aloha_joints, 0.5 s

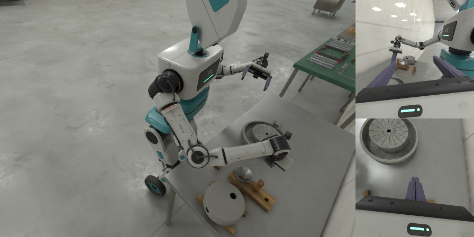R joints 57 19 -45 77 -116 85 -32, 584 -48 866, 16 44 -88, 95 -31 2, 1. L joints -8 42 37 109 -45 98 -50, 321 277 1057, 12 -99 -7, -98 -13 17, 128. Torso joints 334. Base. Camera 435 -739 1599, -36 62 -69, 82 57 8
[-0.135, 0.724, 0.642, 1.906, -0.786, 1.708, -0.865, 1.00, 0.987, 0.325, -0.789, 1.344, -2.032, 1.488, -0.560, 0.01, 0.334, 0.000, 0.000, 0.000]

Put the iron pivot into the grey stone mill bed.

[-0.135, 0.724, 0.642, 1.905, -0.786, 1.708, -0.865, 1.00, 1.090, 0.271, -0.940, 1.110, -2.085, 1.604, -0.717, 0.27, 0.334, 0.000, 0.000, 0.000]
